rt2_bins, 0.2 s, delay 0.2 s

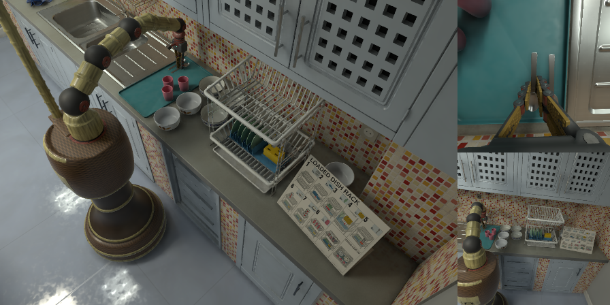R 781 211 25, -9 0 -100, 1 100 0, 13. Base. Camera -260 -1282 1424, 43 44 -79, 71 -70 0

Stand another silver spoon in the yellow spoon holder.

0 127 128 146 128 128 128 254 128 128 128
